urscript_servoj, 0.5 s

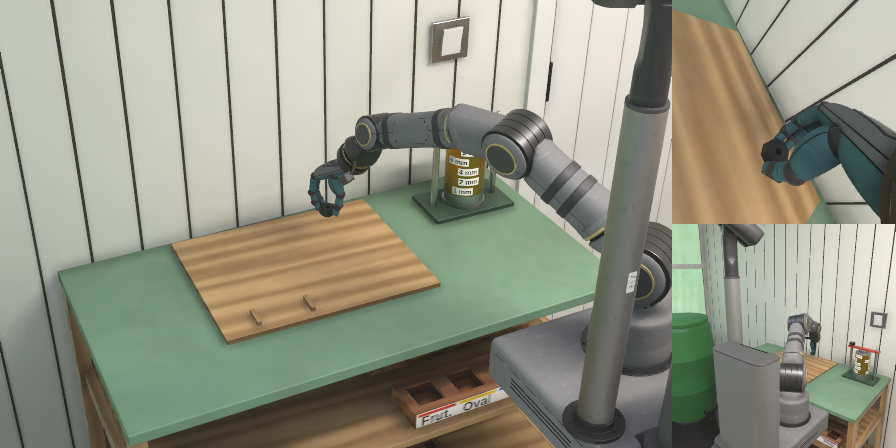R joints -33 51 -17 63 25 31 -16, 625 270 78, 0 0 -100, 90 44 0, 24, tips 13 20 104, 18 57 105, 4 56 105. Torso joints 574. Base. Camera -918 964 1096, 77 -36 -53, -42 -91 -1
servoj([-0.5805, 0.8918, -0.2921, 1.1028, 0.4322, 0.5493, -0.2862])
rq_move(179)
set_thumb([0.013, 0.020, 0.104])
set_index([0.018, 0.057, 0.105])
set_middle([0.004, 0.056, 0.105])
set_torso([0.574])
set_base([0.000, 0.000, 0.0000])

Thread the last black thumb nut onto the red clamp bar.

servoj([-0.3892, 0.6374, -0.2475, 1.2039, 0.4535, 0.7209, -0.4974])
rq_move(228)
set_thumb([0.014, 0.038, 0.099])
set_index([0.017, 0.044, 0.102])
set_middle([0.003, 0.050, 0.103])
